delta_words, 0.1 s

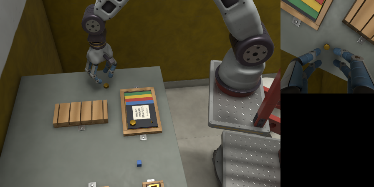R -150 746 766, 0 100 -1, -77 -1 -63, 32, tips 18 -24 147, 18 24 146, -18 24 147, -18 -24 147. Base. Camera 1660, 0 74 67, 100 0 0

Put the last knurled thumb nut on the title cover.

R down 15 away 1 tipaway 0 open 1t500500500i500500500m500500500r500500500 B500500500
